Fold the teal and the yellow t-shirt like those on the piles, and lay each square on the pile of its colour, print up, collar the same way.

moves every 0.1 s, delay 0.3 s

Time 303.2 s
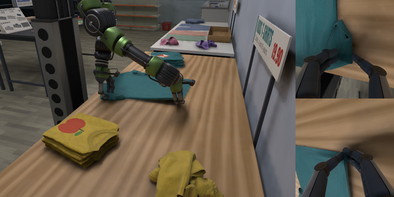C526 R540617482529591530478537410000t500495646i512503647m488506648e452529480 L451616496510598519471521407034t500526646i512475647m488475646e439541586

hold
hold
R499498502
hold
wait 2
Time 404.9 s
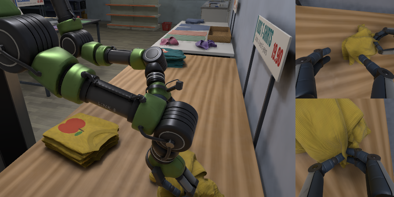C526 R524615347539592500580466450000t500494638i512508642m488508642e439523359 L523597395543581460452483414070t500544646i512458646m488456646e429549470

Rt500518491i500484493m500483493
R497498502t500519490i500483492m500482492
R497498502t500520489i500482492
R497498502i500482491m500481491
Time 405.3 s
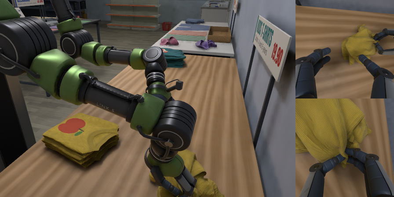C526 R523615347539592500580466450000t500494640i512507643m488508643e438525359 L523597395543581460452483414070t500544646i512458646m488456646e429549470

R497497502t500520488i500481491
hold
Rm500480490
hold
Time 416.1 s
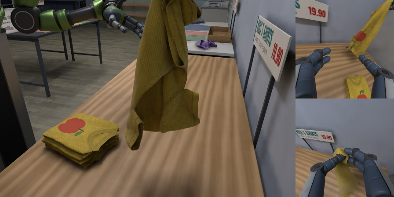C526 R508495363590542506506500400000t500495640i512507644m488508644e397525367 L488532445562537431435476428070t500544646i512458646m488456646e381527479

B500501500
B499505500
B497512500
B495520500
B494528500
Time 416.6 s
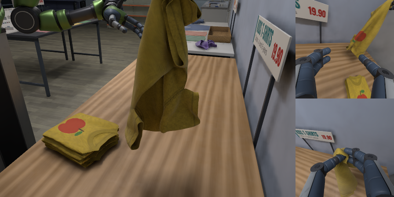C526 R508495363590542506506500400000t500495640i512507644m488508644e397525368 L488532445562538431435476428070t500544646i512458646m488456646e381527480

B493535500
B491542500
B490548500
B488553500
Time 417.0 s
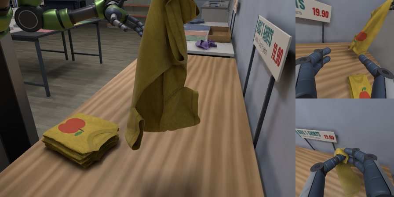C526 R509495374590542506506500400000t500495640i512507644m488508644e398525379 L489532456562538431435476428070t500544646i512458646m488456646e382527490

R499499501 B488558500
B486562499
B486566499
B485568500
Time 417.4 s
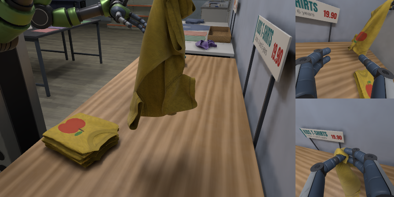C526 R510495396590542506506500400000t500495640i512507644m488508644e399525401 L490532478562538431435476428070t500544646i512458646m488456646e383527513

B485570500
B485571500
B485571500
B485570500
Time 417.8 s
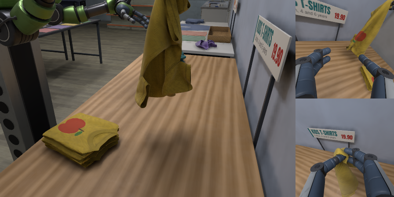C526 R512495425590542506506500400000t500495640i512507644m488508644e401525429 L492532507562537431435476428070t500544646i512458646m488456646e385527541

B485568500
L498499500 B486565500
B487561500
B488557499
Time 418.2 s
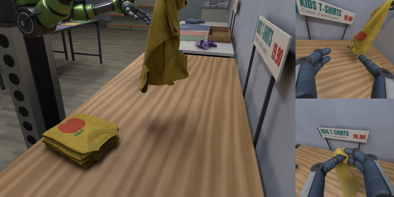C526 R514495455590542505506500400000t500495640i512507644m488508644e403525459 L494532537562537431435476428070t500544646i512458646m488456646e387527571

B488553499
B489547500
B491541500
B493534500
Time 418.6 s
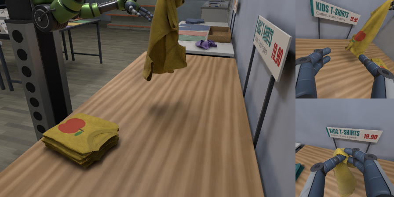C526 R516495480590542505506500400000t500495640i512507644m488508644e404525484 L496532562562537431434476428070t500544646i512458646m488456646e389527596

B494527500
B496519500
B498511500
hold
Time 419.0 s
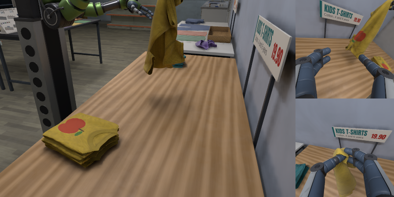C526 R517495495590542505506500400000t500495640i512507644m488508644e405525499 L497532577562537431435476428070t500544646i512458646m488456646e390527611

hold
hold
hold
hold
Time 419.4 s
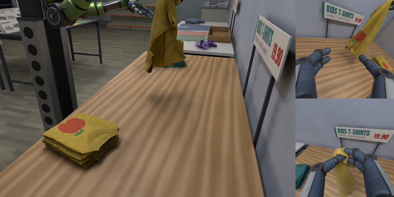C526 R517495498590542505506500400000t500495640i512507644m488508644e406525502 L497532580562537431435476428070t500544646i512458646m488456646e390527614

hold
hold
hold
hold
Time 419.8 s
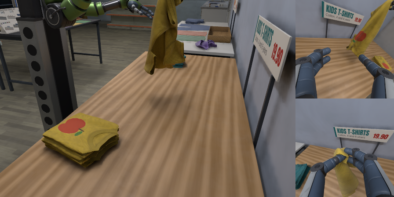C526 R517495497590542505506500400000t500495640i512507644m488508644e406525502 L497532579562537431435476428070t500544646i512458646m488456646e390527614

hold
hold
hold
R493502499 L499501502t500493500i500508500m500508500
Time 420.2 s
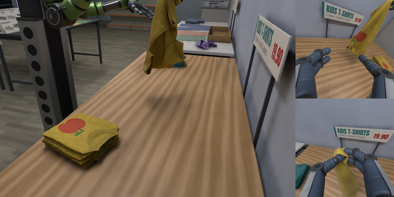C526 R517495497590542505506500400000t500495640i512507644m488508644e406525502 L497532579562537431435476428070t500544646i512458646m488456646e390527614

R486507497500501501500 L499502503501500501500t500488500i500512500m500512500
R477513494500502502500 L500504504502500502500t500488500i500512500m500512500
R470517492500503503500 L500505505503500503500t500497499i500502500m500502500
R465520491500503503500 L501507506503500504500t500486496i500511498m500511498
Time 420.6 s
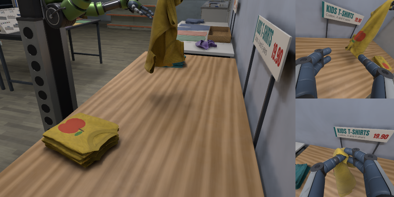C526 R516496497590543505506500400000t500495640i512507644m488508644e404526502 L497532580562538431435476428058t500538646i512463647m488462646e390527614

R464522491500504504500 L501508507503500504500t500498500i500501500m500502500
R464524492500504504500 L501508507503500505500t500488497i500510498m500510498
R464525494500504504500 L501508507504500505500t500503502i500499501m500500501
R465527497500503504500 L502509506504500505500
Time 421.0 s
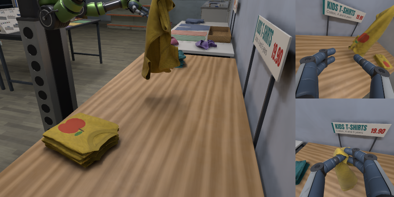C526 R506502494589546502503500400000t500495640i512507644m488508644e394528505 L498535581560542432435476428037t500526644i512473646m488472646e392527614

R466527499500503505500 L502509506504500505500t500505502i500497501
R469530503500504505500 L502510506504500505500
R471531506500504505500 L501510506504499505500
R475533511500504506500 L501510505504499504500
